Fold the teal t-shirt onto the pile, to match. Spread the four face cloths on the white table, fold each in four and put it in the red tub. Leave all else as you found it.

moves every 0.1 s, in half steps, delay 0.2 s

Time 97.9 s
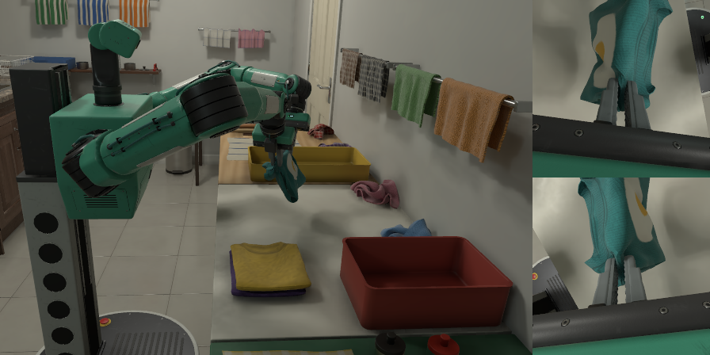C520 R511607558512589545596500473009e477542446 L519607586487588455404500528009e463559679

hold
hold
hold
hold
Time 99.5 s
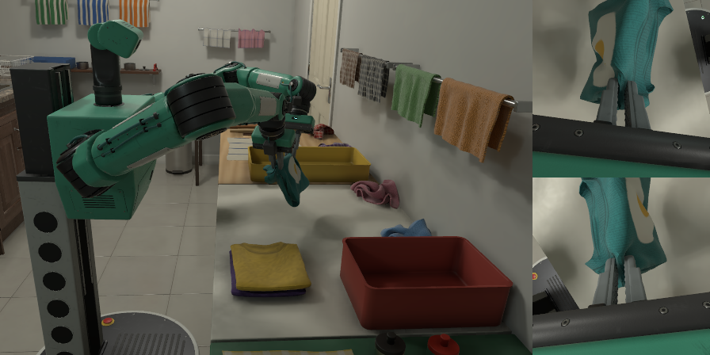C520 R512607546516589543594500465009e466542435 L522607573483588456407500536009e477559668

B503493428
L498498500 B504493423
B503493422
B503493423
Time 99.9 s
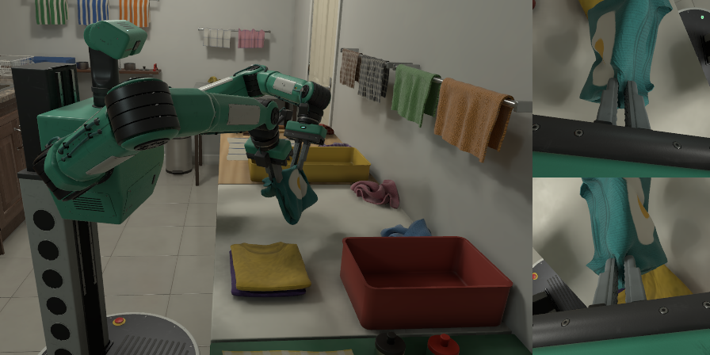C520 R509607517524589539585500447009e441542417 L525607541475588461416499554009e500559642

R496498501 B503493426
R496498501499502498497 B503494431
R498498501498502500497 B502495438
R498498501500500500497 B502496447
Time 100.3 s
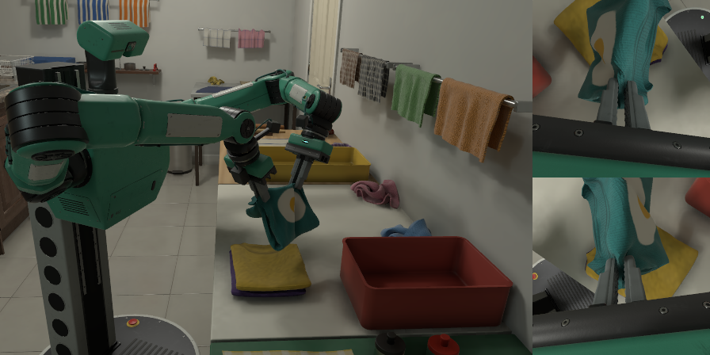C520 R499607485533589533571500429008e410542404 L520607505467589468430499571008e518559610

R499498504500500500497 L499498504498500500497 B502496458
R500498502500500500497 L499498504498500500497 B501497470
R500498502500502500497 L500498502500502500497 B501498482
R499498504500502500497 L499498504500502500497
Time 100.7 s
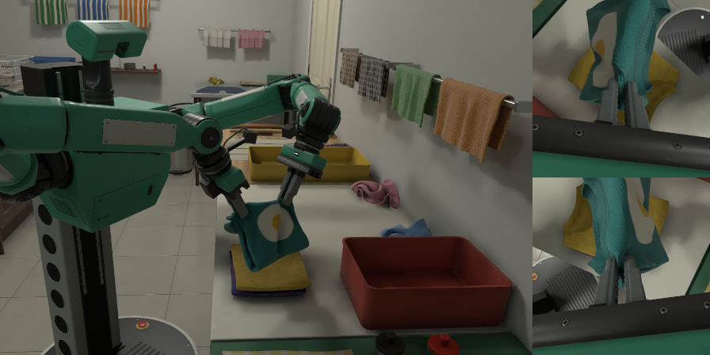C520 R488607467537589528559500420008e392542399 L512607483462588473441500581008e525559591

R499498504498500500497 L499498504500500500497
R501500502500500500497 L499500504500500500497
R500498502500500500497 L498498501500500500497
R498498500500502500497 L498498500500500500497
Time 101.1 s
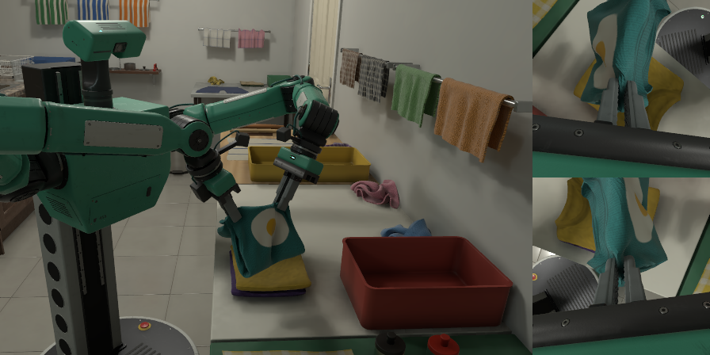C520 R487607464538589526558500418008e390542399 L511607481462588474443499582008e526559588

R496498499500502500497 L498498500500502500497
R498498501500500500497 L498498501500502500497
R498498501500500500497 L498498501500500500497
L498498501500500500497
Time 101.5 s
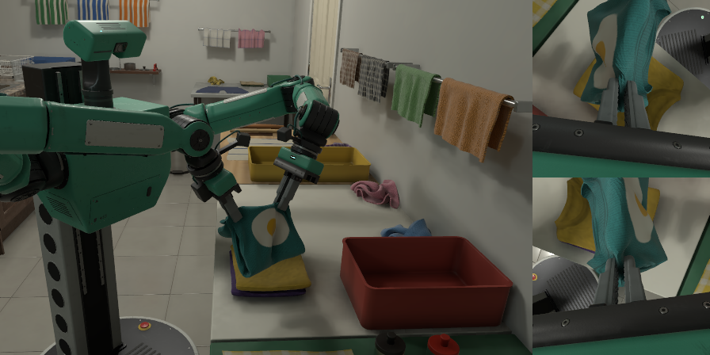C520 R487607464538589527557500418008e390542399 L511607481461588474443499582008e526559588

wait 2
L498498501500500500497
R498498501500500500497
R498498501500500500497
hold
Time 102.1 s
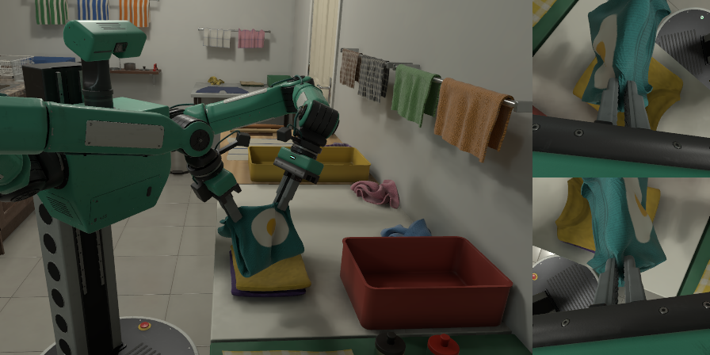C520 R487607464538589527558500418008e390542399 L511607481461588474442499582008e526559588

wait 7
R501500502500506500500 L503500497500506500500
R503502503500510500500 L506502493500510500500
R505504503500516500497 L511504490500516500497
R507506504500520500497 L513506489500520500497
R509508506498522500497 L516506486500522500497
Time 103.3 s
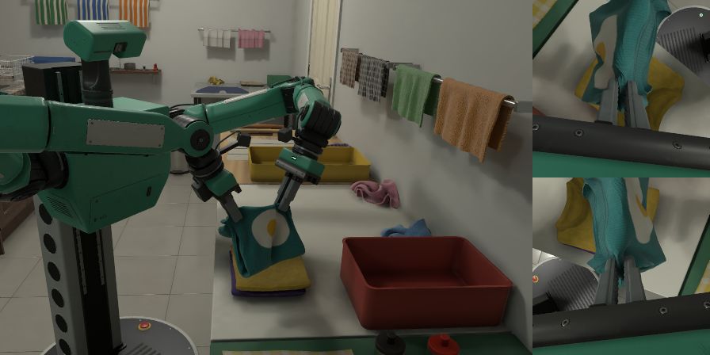C520 R488607465539589525554501416008e391541400 L512608480460588476446499584008e526560585

R511508507499524498497 L519506484498524500497
R511508507500526498497 L519506484498526500497
R509508506500526500500 L517508484500526498497
R509508506500524500497 L517508484500524498497
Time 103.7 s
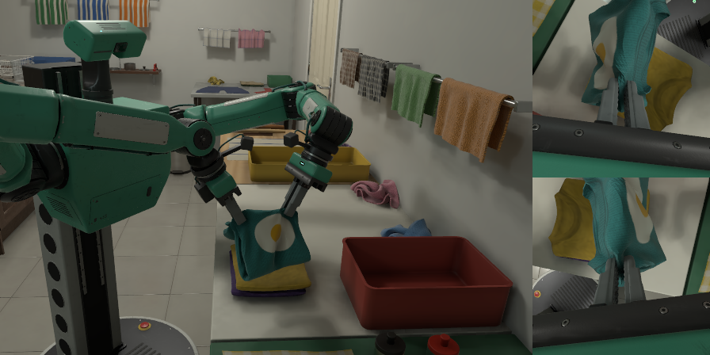C520 R490609466543588518539500408008e394536404 L516610476456588482461500592008e527564578

R509508506500524500500 L517506484500524500497
R509508506500524500500e521476530 L517508484500524500497
R509506504500522500500e519476530 L514506485500522500497
R505506503500518500500e517484521 L511504490498516500497
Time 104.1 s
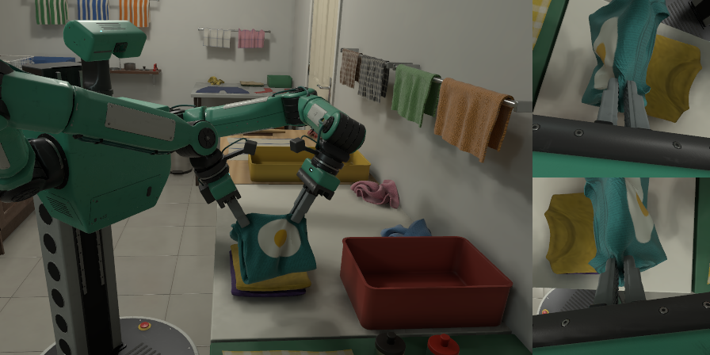C520 R492612467546588510522500402008e398530410 L520612473454588490479500598008e526566568

R503502503500514498497 L508502494499512498500
R501500502 L503500497500508498497
hold
hold
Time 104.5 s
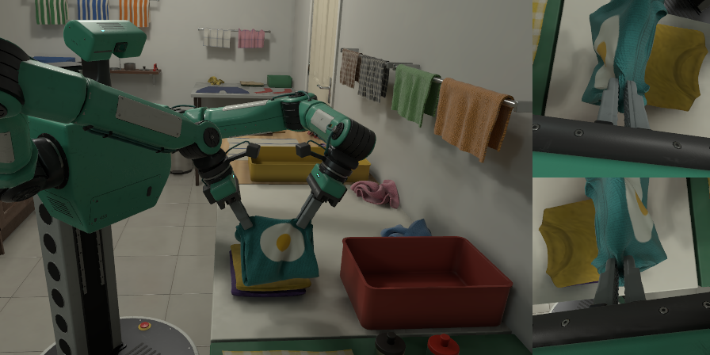C520 R494613467547588505510500400008e400527414 L523613470453588495490500599008e525567563

L500498502
hold
R497500503 L497500503
R494504509498502501500 L494504507500502500500
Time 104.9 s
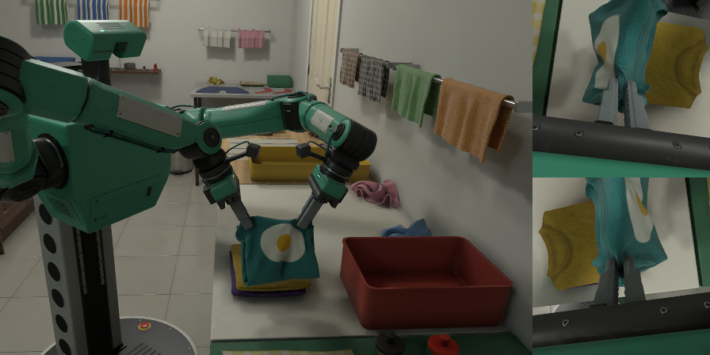C520 R494613467547588505510500401008e400527414 L523613470453588495490500600008e525567563

R490508514498504501500 L493508511500504500500
R486514521500506500500 L490512516500506500500
R485520527500508500500 L487518519500506500500
R486524530500508500500 L488524522500508500500
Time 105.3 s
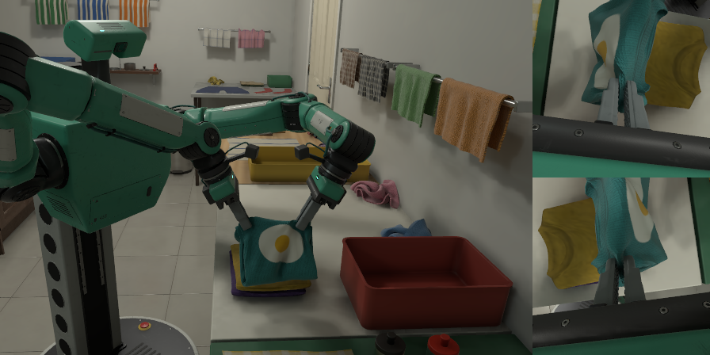C520 R493615470547588503508500400008e401526416 L522615472453588496492500600008e526568565

R488526530500508500500 L492528525498508500500e505508514
R490532531500506502500 L494530525
R495532530 L494530525500504500500
R496534526500502500500e536504522 L498532524
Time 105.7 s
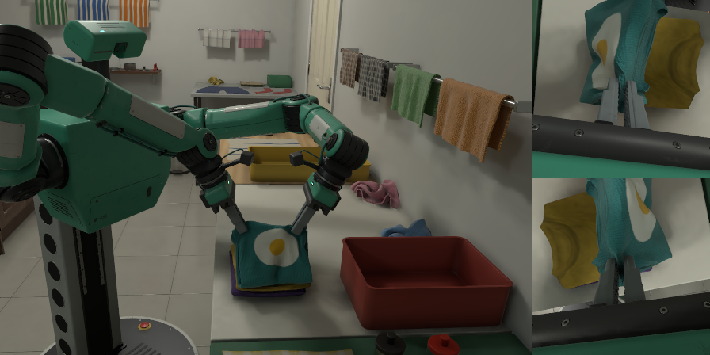C520 R491621476547588501503499400008e407525421 L520621477453588498497501600008e527570570

R496536524e536506522 L498536522
R496536524500502500500e534510519 L497536522500502500500
R496536524500502500500e535516517 L497536522
R497536522e535518515 L497536522
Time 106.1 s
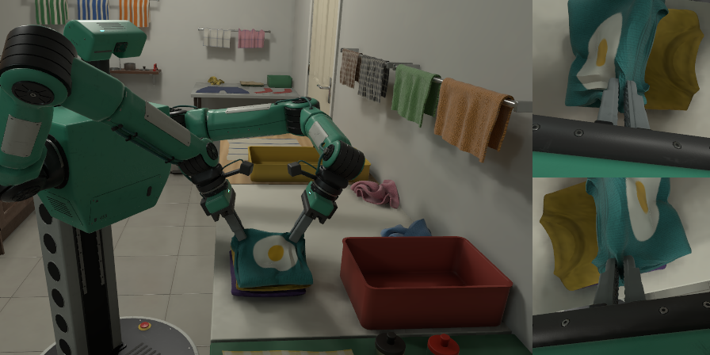C520 R490629481547589500502499400008e414526426 L520629482453588499498501600008e528573574

R495536519e534518513 L499534520
R496534517 L497534518
R496530516 L496532516
R497526512 L497526512
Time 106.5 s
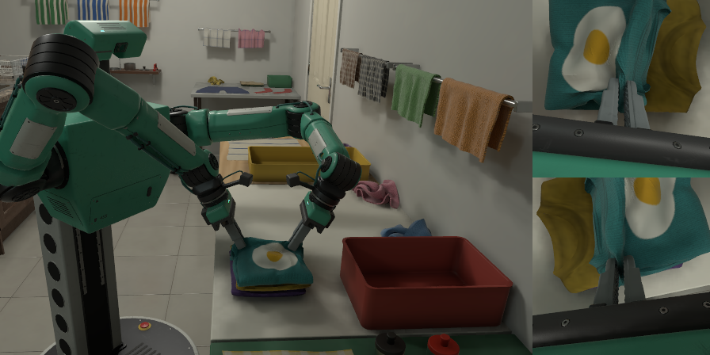C520 R490637486547588500501499400008e420529429 L519637486453588499498501600008e529577578

R496518507 L498518508
R497510503
L500502502500502498497
R498504501
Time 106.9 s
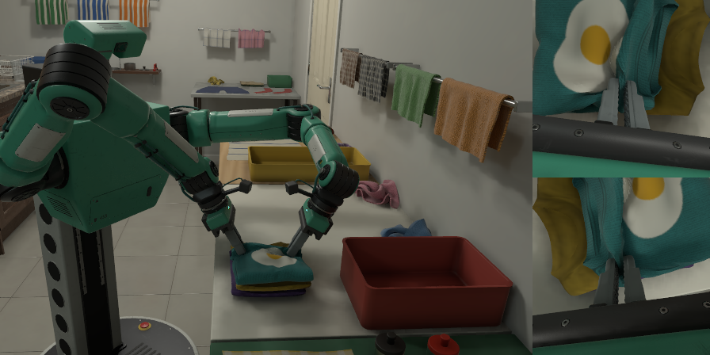C520 R490640487547588500501499400008e424532430 L519641488453588499498501600008e530579580

hold
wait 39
R496498507 L496496507500498500500
R497494512504498501500 L495492513500496500500
R496496516504496501500 L495494519500496498500
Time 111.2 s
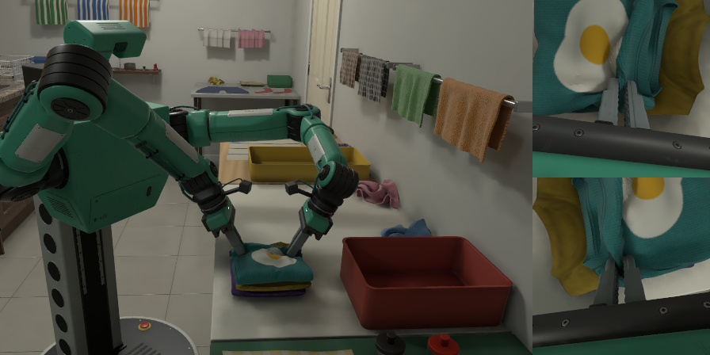C520 R490640487547588500501499400008e424531430 L519641488453588499498501600007e530579581

R496502516502494500500 L497500520502496499500
Re507500506
R497502503 L499500504500500500500
hold
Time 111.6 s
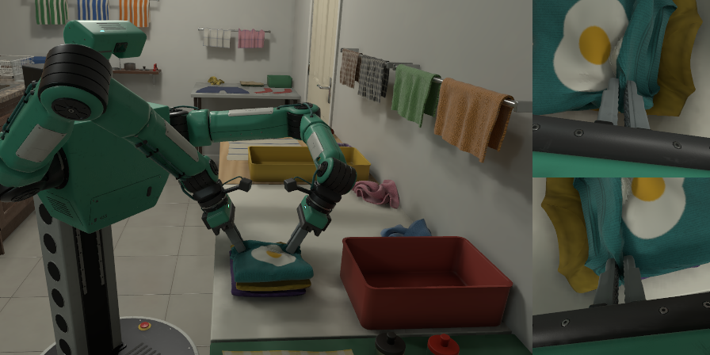C520 R490640490547588502504500400008e424531431 L519640492453588498495500600008e530578584

hold
R498500501
R497500505500500500540 L497500505500500500540
R496502516500500500540 L496500516500500500540
R494502525500500502540 L497500526500500500540
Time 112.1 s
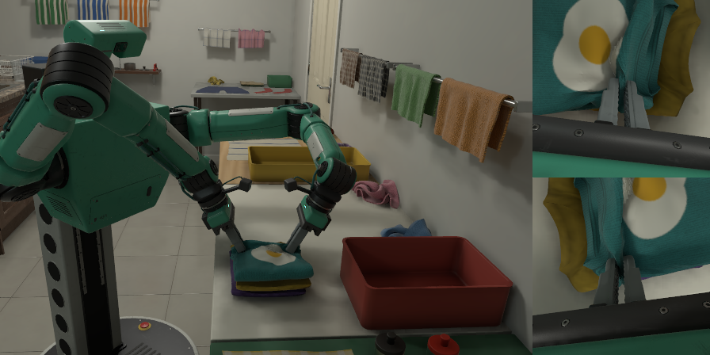C520 R490640491547588502504500400008e424531431 L519640492453588497495500600008e530578585

R495500530500500502526 L495500530500500500528
R495500528 L493498527
L494498515502502500500
R497498503
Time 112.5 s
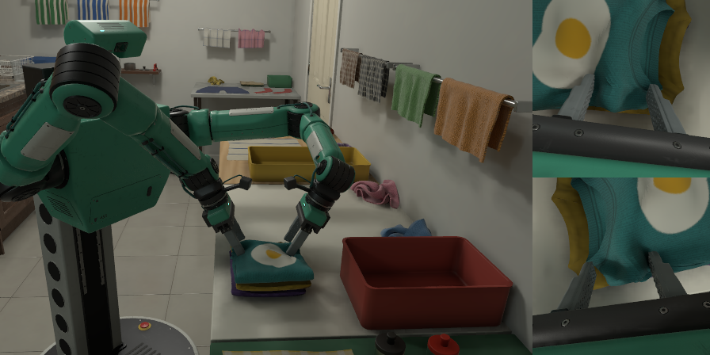C520 R489641496546589502504500400062e428531435 L518641497453588497495500600062e530579591

hold
hold
hold
hold
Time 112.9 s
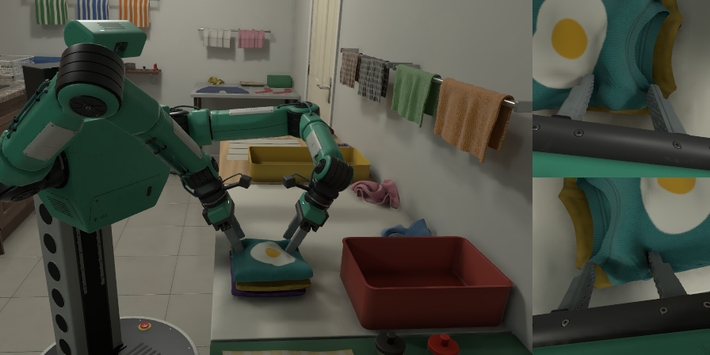C520 R489641497546589502504500400062e428531435 L518640498453588498496500600062e530579591

hold
hold
R496500499
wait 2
R498486500500500498500 L498488501
R500472500e485486500 L498474501500498498500
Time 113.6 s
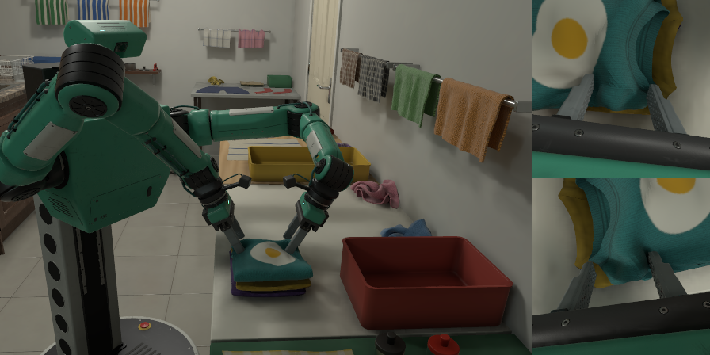C520 R489641497546589502504500400062e428532435 L518640498453588498496500600062e530579591

R497460503500498498500e477476500 L497460503
R495452505e473474499 L499452506499498498500e497476505
R488444507500496500500e468472496 L506444510498496500500e495474511
R481442510500494500500e467472494 L511442515500496500500e496478516
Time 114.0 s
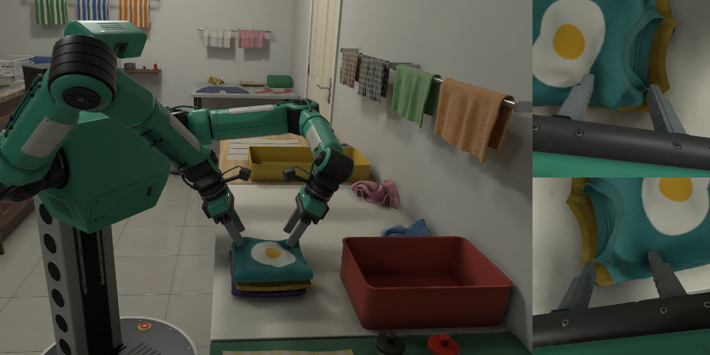C520 R489633497547588503505500400062e423527435 L518633499454589497494500600062e529575592

R474446512e467474494 L515446522500496500500e496482517
R472452512500496500500e468478494 L519452523500496500500
R474464512500496500500 L517462521
R479474509 L514472516500498500500
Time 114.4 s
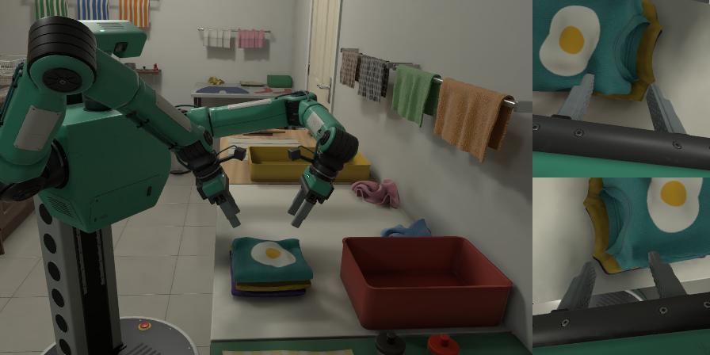C520 R484622500547588504509500400062e416520435 L522622503454589495491500600062e528571597

R486486505 L508484510
hold
hold
hold
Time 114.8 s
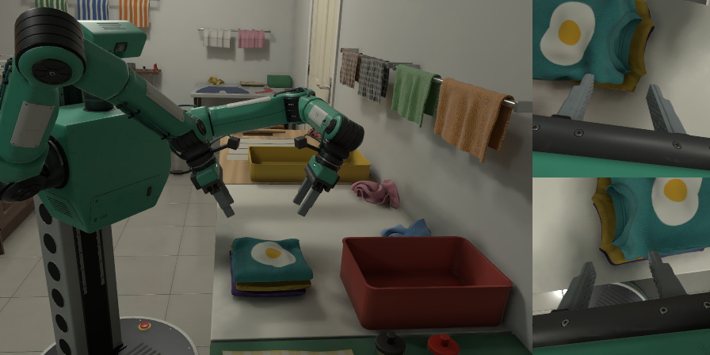C520 R482618501547588505510500400062e413519434 L524618506454588495490501599062e528570599

R503508495500500500492 L492508492502500500492
R511518490 L486518484
R518530486 L481530477500502500492
R520538485500502500492 L480540474
R516546486e531524502 L481548479500504500492
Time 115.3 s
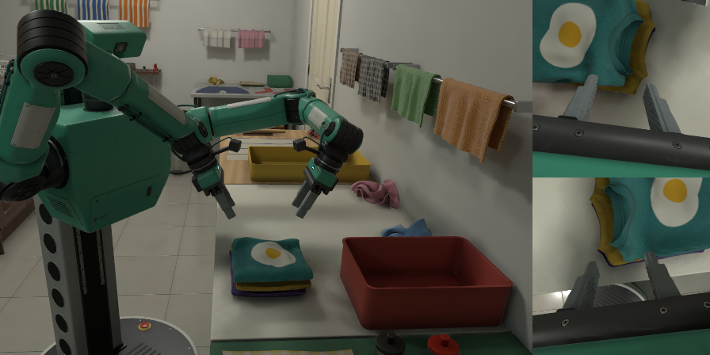C520 R484621500547588505510500400054e416521434 L523621504453588496490500600046e528571596

R511550488500502498492e532524504 L486550484
R503552495 L490550491500502500492
R500548498500502500492 L495548497
R498538500 L498540500500500500492
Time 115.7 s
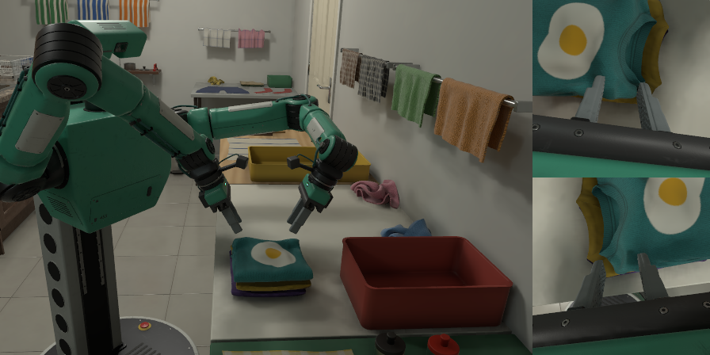C520 R487632497547588504508500400038e422526434 L520632499453588497492500600030e529576593

R498530501500500500492 L498528500e501510494
R496516501 L496514499500500498492
R496504499500500500492
L498498500500500500494
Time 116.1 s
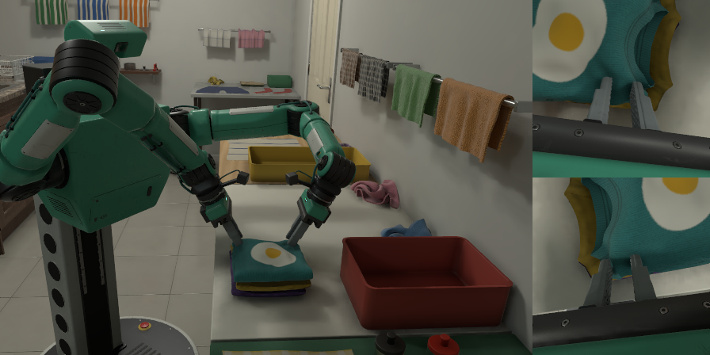C520 R488640497547588504508500400022e427531434 L519640499453588497493500600014e530578592

R498498500500500500494
L498498501500500500497
R498498500500500498497
L496500499500500500505
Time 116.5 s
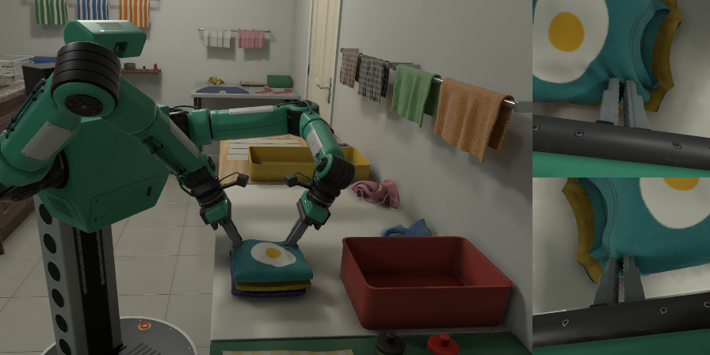C520 R488640497546588504508500400007e427531434 L519640499453588497493500600002e530578592

R498500500500500500504
hold
R498500500500500500497
R498500500
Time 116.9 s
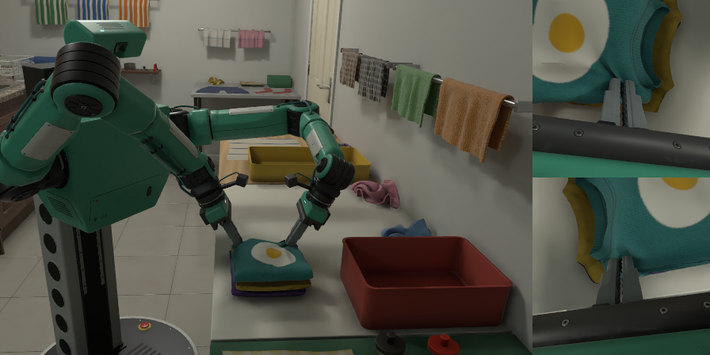C520 R488640497547588504508500400005e427531434 L519640499453588497493500600004e530578592

R498500500500500500504
L496500499
hold
hold
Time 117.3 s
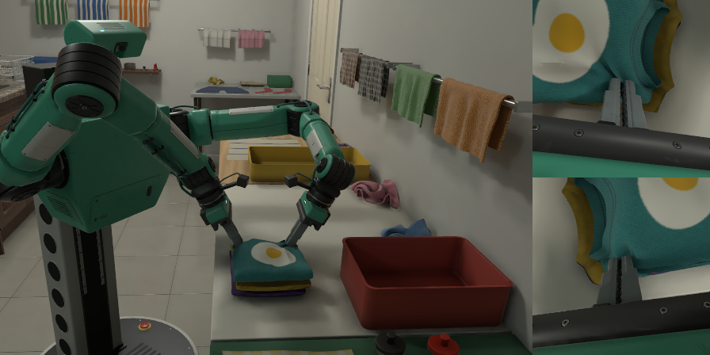C520 R488640497547588504508500400004e427531434 L519640499453588497493500600004e530578592

hold
R498500500
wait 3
R498498501 L497500503
R497500505 L496500507
R497502512 L495500511
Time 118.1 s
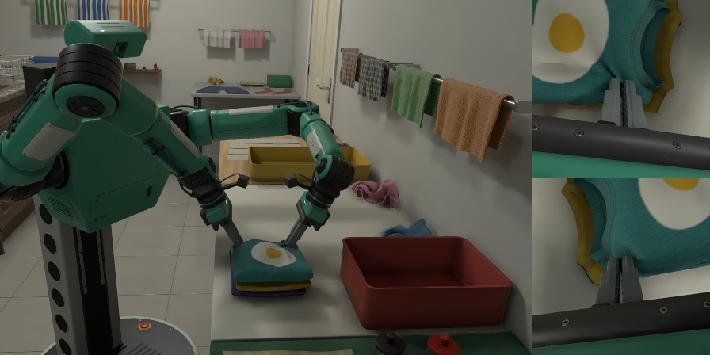C520 R488641497547588504508500400004e427531434 L519641499453588497493500600004e530578592

R496502517 L496500516
R495500519 L497500518
R495500519 L497500520
R496502517 L496500517
